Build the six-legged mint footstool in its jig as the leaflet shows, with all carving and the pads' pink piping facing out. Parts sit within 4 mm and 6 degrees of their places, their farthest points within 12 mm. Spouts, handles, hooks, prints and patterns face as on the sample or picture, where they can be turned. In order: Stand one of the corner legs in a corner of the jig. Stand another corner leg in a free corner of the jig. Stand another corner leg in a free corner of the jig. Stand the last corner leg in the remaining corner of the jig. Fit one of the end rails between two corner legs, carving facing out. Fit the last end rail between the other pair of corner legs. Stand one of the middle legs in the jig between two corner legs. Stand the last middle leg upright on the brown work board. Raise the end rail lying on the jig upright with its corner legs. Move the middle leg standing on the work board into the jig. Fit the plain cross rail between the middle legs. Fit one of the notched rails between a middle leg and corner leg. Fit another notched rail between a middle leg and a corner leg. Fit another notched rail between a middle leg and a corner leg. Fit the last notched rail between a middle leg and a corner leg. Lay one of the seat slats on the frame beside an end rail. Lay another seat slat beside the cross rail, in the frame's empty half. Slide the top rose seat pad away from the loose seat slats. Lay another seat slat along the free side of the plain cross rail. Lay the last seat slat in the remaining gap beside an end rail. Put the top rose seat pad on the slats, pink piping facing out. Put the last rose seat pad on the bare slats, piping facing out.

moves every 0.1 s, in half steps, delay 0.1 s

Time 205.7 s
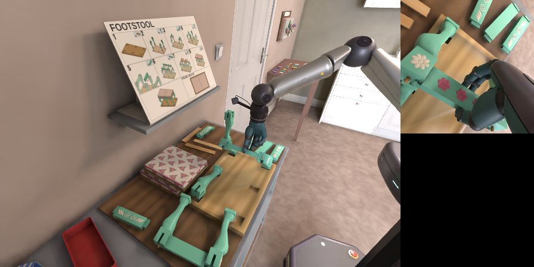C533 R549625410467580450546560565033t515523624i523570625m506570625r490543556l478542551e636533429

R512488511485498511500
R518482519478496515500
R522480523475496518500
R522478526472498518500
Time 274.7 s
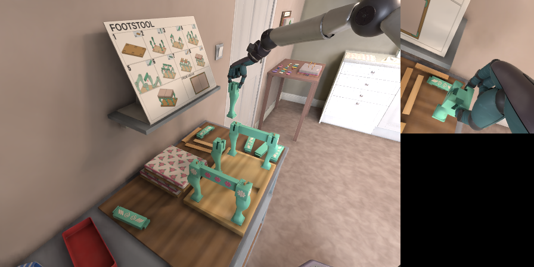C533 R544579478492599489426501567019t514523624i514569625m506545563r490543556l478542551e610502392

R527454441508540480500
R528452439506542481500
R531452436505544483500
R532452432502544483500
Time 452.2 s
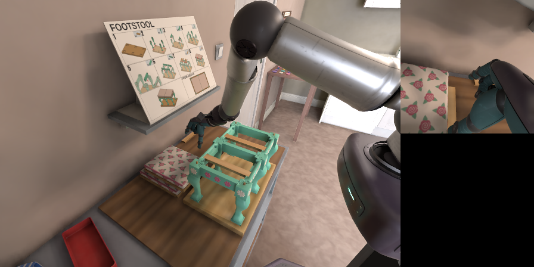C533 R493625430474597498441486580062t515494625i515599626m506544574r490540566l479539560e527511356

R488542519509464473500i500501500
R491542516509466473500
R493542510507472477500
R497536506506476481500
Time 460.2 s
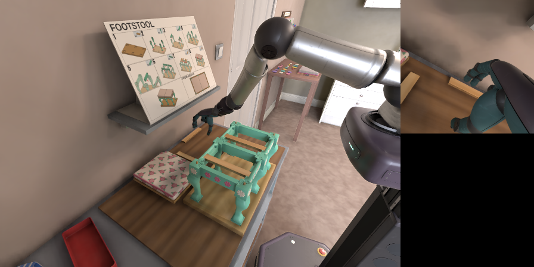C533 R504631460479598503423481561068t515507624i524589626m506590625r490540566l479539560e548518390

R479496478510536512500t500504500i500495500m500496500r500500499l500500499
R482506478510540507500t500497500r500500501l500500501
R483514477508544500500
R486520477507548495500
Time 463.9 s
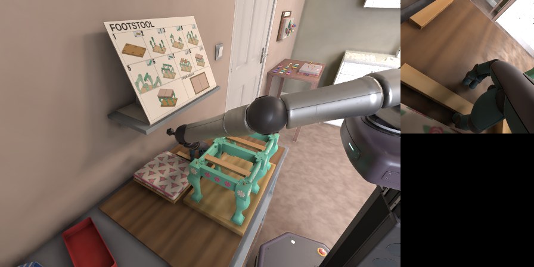C533 R499658435500600500556500583053t515513624i524581625m506582625r490540566l479539560e544559361

R501500496t500504500l500500501
R501498496t500503500i500495500m500495500r500500501l500500501
R501498496t500503500i500495500m500495500
R498500496t500504500i500495500m500495500
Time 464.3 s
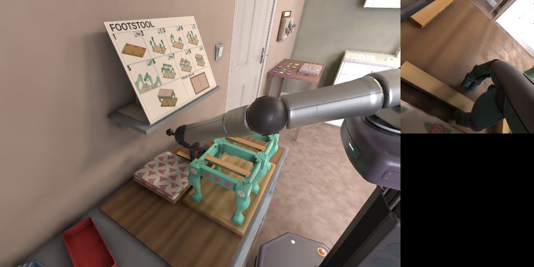C533 R499658434500600500556500583042t515519624i524575626m507576625r490540567l479539560e544559361

Rt500504500i500495500m500495500
R500500497t500502500i500498500m500499500
Rt501509498i499495499m500496499r500500498l500500498
Rt501516496i499492498m500493498r500500497l501500497
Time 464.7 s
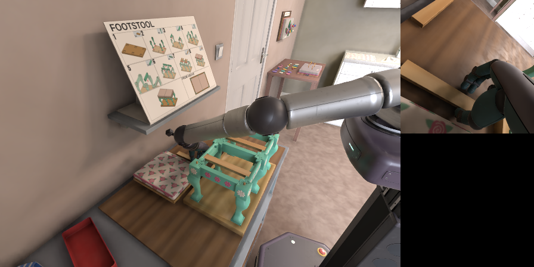C533 R498658433500600500556500583034t515522625i524571626m506571625r490540567l478539560e544559361

Rt501517496i499491498m499492498
Ri500493498m499493498r500500497l501501497
Ri500493498r500500497
Rt501511497i499492498m500493498r500500497l501500498
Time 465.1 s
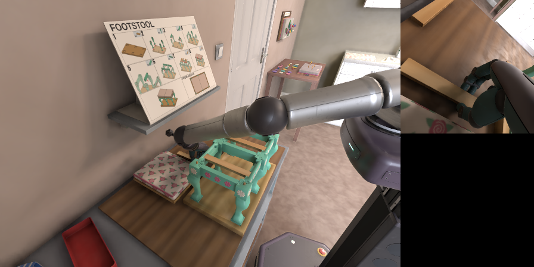C533 R498658433500600500556500583021t516530623i523566624m506567624r490540563l479540556e544559361

Rt501512497i499493499r500500497l500500498
Rl500500498
Rt501513497r500500497l500500498
hold
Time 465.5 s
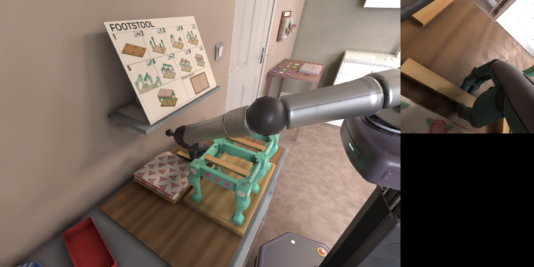C533 R498658433500600500556500583021t516530623i523566625m506566624r490540560l479540554e544559361

Rt501514496i499492498m500493498r500501498l500501498
hold
R501496501t501512496
R504474504501498499500t501510497i500494498m500495498r499501499l500501499
R508452510503496497500t501509498i500494499m500495499
R509442508510490492500t501508498i500495499m500496499r500501499
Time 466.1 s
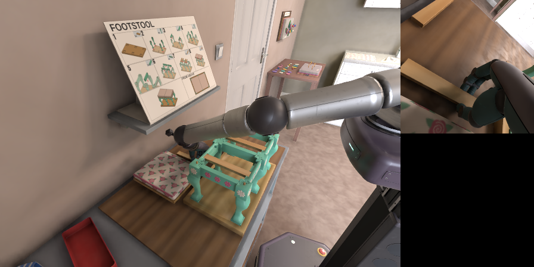C533 R498658433500600500556500583021t516530623i523565625m506566625r490541557l478541552e543558361

R507446504518482486500t500507498i499496499r500502499
R507452501526476480500m500497499
R506454500529472477500
R507454498530470479500i500497499
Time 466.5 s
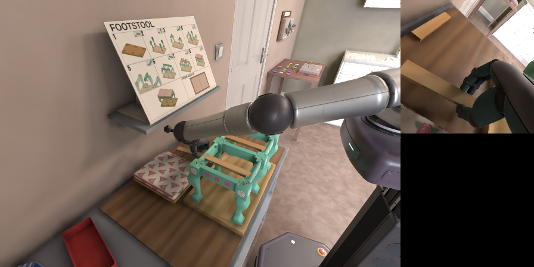C533 R499648435506599509548489587022t515529624i523565625m507566625r490543556l478542551e543555354

R508450497530470479500e515520430
R510446495529470477500e519520428
R512440492529470477500
R514434491526468478500
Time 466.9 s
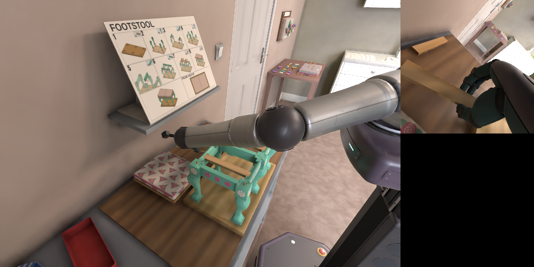C533 R501640435515595528529468590022t515529623i524566625m507567625r490543556l478542551e546557342

R515424487524468476500t501506498
R520410481522468476500
R526398475517468478500
R532388465509474481500
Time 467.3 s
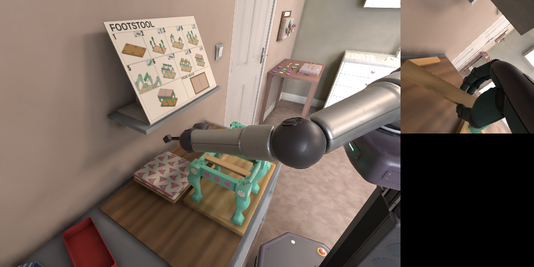C533 R503629434520588543510454588022t516529623i524566625m507567625r490543556l478542551e550557328

R538384456498480485500
R543388447484492491500
R546396441473502497500
R545412439465510503500
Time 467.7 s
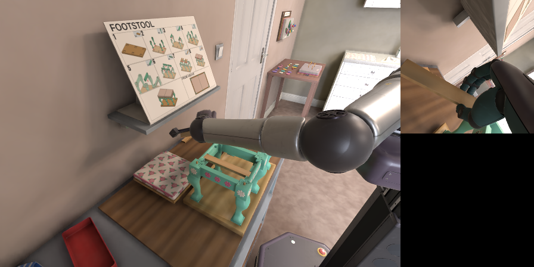C533 R509608426523584549491452587022t516529623i524566625m507566625r490543556l478542551e555543314

R545428439461516507500
R543446441461522510500
R541458443461524510500
R540470444462526512500
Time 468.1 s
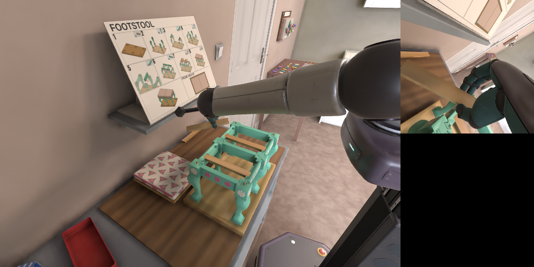C533 R515596417523592531497469595022t516529623i524566625m507566625r490543556l478542551e560517313

R539478446464528513500
R540488447465528514500
R542494449465530514500
R544502448467532516500
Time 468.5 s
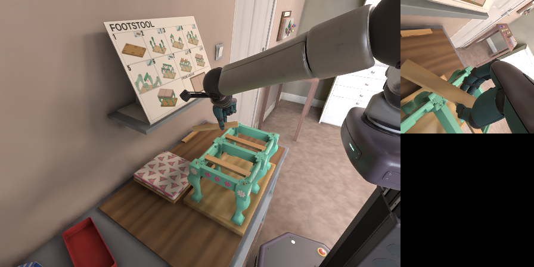C533 R522591405518598504516493598022t516529623i524566625m507566625r490543556l478542551e564502316

R544508448470532516500e522452515
R544518446471534517500e522462509
R546526444475536518500
R548538444481538518500
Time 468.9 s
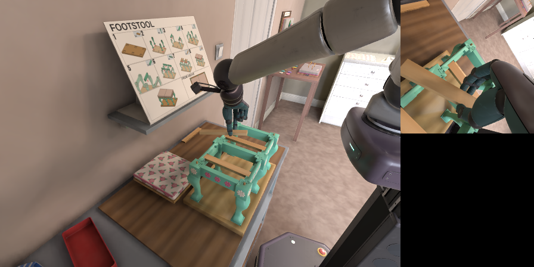C533 R529592395508598483534513593022t516529623i524566625m507566625r490543556l478542551e568493319

R546546447487538518500
R539554457492534515500
R528552469498526511500
R518538484500516506500t502506499
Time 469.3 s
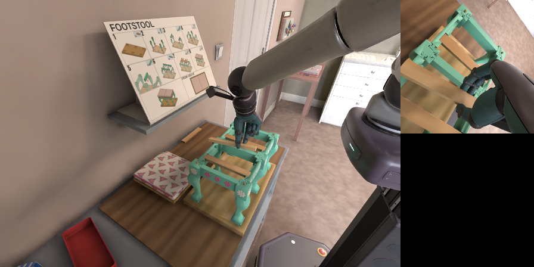C533 R536600385493596474551526582022t516529623i524566625m507566625r490543556l478542551e571490318

hold
hold
hold
hold
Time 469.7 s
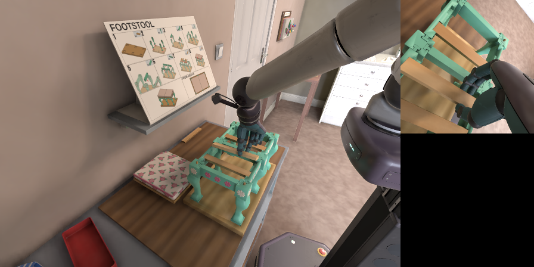C533 R538605383489596475556527578022t517529623i524566625m507566625r490543556l478542551e571492317

R503506500503498503500
R506512500503496506500t499507499
R506518500
R504516501
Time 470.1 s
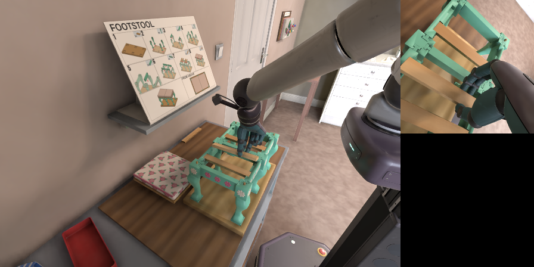C533 R538606383488596475555527579022t517529624i524566625m507566625r490543556l478542551e571492316

R499512504501500501500
R495506506
R496504504503500503500
R500504503503500506500
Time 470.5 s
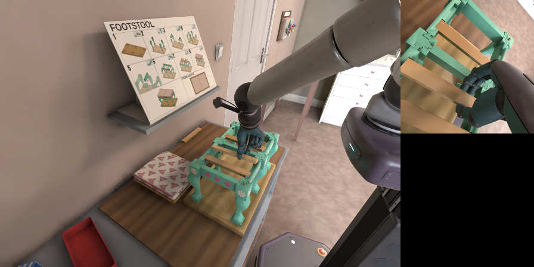C533 R538608383487596476554527579022t516529624i524566625m507566625r490543556l478542551e570494316

R504506501505500507500
R506506500505500507500
R507504504
R509502505
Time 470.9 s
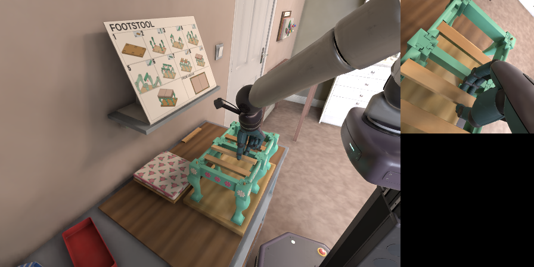C533 R537609384484596478553527580022t516529624i524566625m507566625r490543556l478542551e570494315

R507500504510500495500
R503500500518500489500
R501502496523500483500
R500504494525500482500
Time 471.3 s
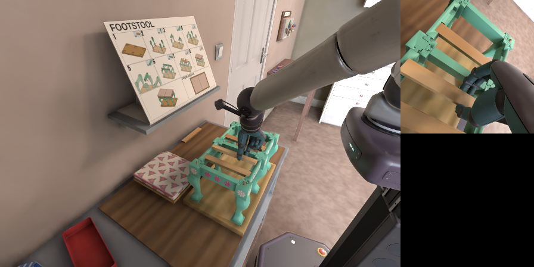C533 R538610384485597483554522581022t516529624i524565625m507566625r490543556l478542551e571497312

R498504496526500483500
R498504496525500485500
R500504497518500489500
R501506499
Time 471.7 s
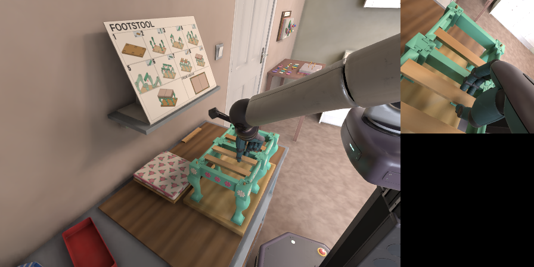C533 R538611384495600498555504583022t516529624i524565625m507566625r490543556l478542551e572508303

R501508499
R501510499
hold
hold
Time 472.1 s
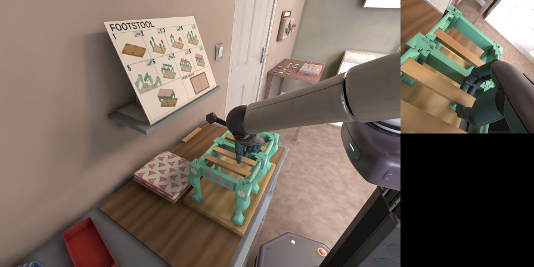C533 R538612383498600502555499583022t516529624i524565625m507566625r490543556l478542551e573512301

hold
Rt500506499i499498500m500498500
Rt500502500i500499500m500499500
Rt500499500i500501500m500501500
Rt500496500i500503500m500503500
Rt500495500i500505500m500505500
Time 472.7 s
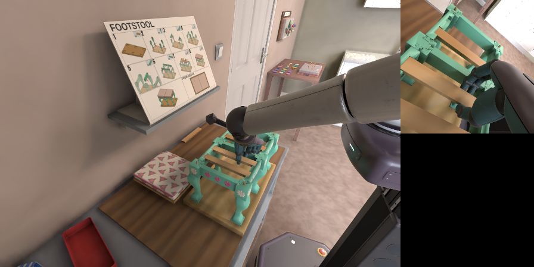C533 R537613383498600502555499583024t516528624i524567625m507567625r490543556l478542551e573512301

Rt500494500i500506500m500505500r500498503l500498504
Ri500503500r500498506l500499503
Rt499497500r500499504l501498506
Rm499503500r500500502
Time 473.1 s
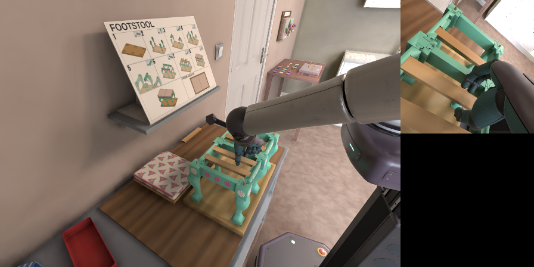C533 R537613383498600502555500583035t516522624i524572625m507571625r490541560l478540554e573512301

Rm499503501r500500502l500500503
Rl500500502
Rr500500502l500500502
Rm500503501r500500502
Rr500500502
Rr500500502
R503486503
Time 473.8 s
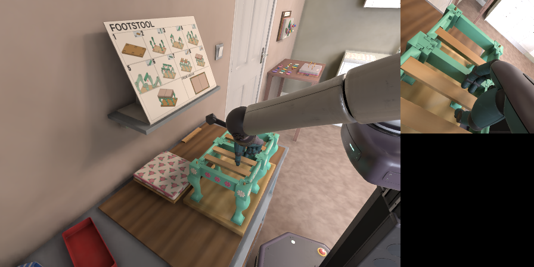C533 R537613383498600502555499583036t515521624i524572625m506572625r490541564l478539559e573512301

R503460503r500499501
R502436507494496500500t500488500i500512500m500515500r500499501
R498424514487488499500t500476500i500524500m500523499
R490424537479482497500t501472500i500529500m500530499
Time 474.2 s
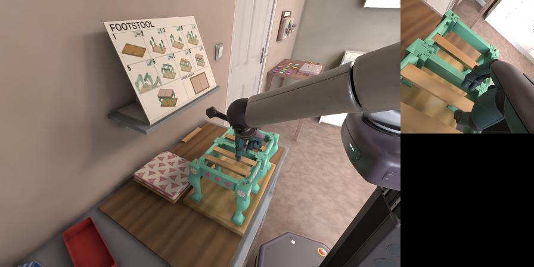C533 R537606384498600500554501584049t515516625i524578625m506581626r490540566l478539559e574508301

R479426567473478497500t500479499e477420582
R472436596474476495500t500487498
R467450613484474496500i500504499
R469470623496472499500
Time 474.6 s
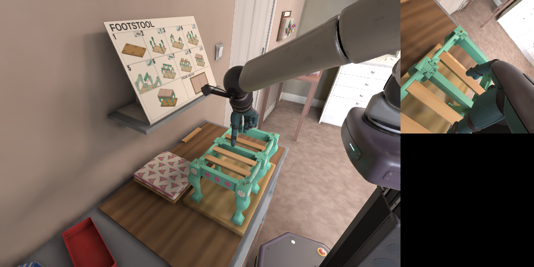C533 R533594394502599486543512589096t515489624i524603625m506606625r490540566l478539559e571495313

R470488627509470502500
R473506627517468505500
R477522626523466507500
R480534620525466512500
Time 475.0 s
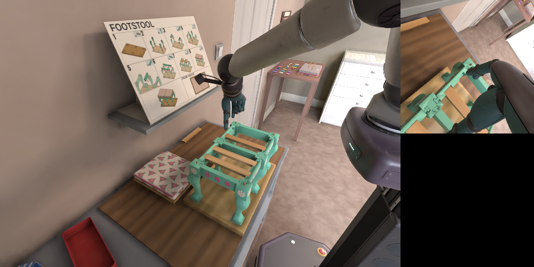C533 R528592413503599489529510595096t515488623i524605625m506607625r490540566l478539559e563493327

R484544613526466516500
R486552604525466517500
R487558597523464516500
R488562590521464516500
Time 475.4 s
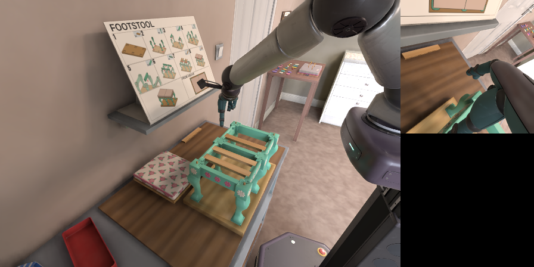C533 R524600435496600504506496600096t515488623i524605625m506607625r490540566l478539559e556498338

R487566586518464516500
R485572584515462516500
R483578584513458515500
R483584584510456512500
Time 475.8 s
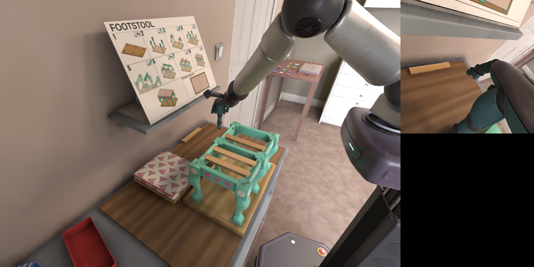C533 R520611451486598512485486598096t515488623i524605625m506607625r490540566l478539559e550500356

R480588582506454511500
R475590578503454508500
R474590573500454503500
R470588565499454499500e539570644
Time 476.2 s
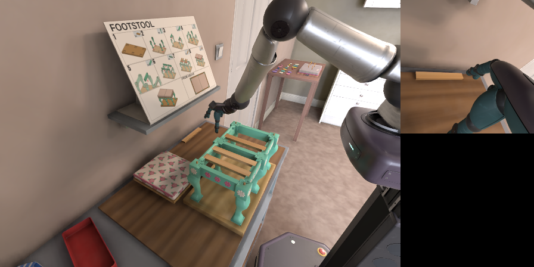C533 R516626465479597511460481590096t515488623i524605625m506607625r490540566l478539559e551506386

R470582557497456492500
R472572548497460489500
R474562541497464486500
R477552534497470486500
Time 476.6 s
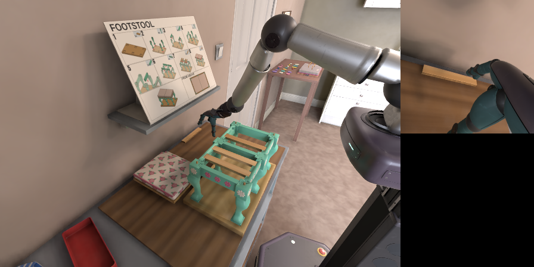C533 R511640474482598504438485577096t515488623i524605625m506607625r490540566l478539559e558517408

R479544526497474486500
R480536522498476487500
R482530519498478487500
R481530512498480487500
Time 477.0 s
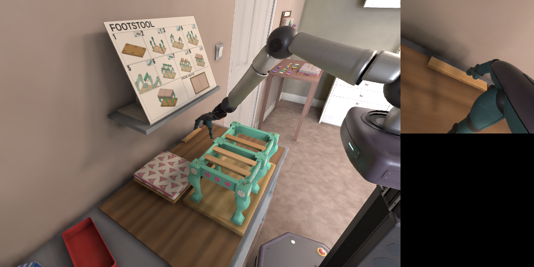C533 R507647478490599501427492568096t515488623i524605625m506607625r490540566l478539559e568526424

R482526514501482487500
R484516518501484490500
R488510519501486493500e571584544
R492506515500490494500e553564525
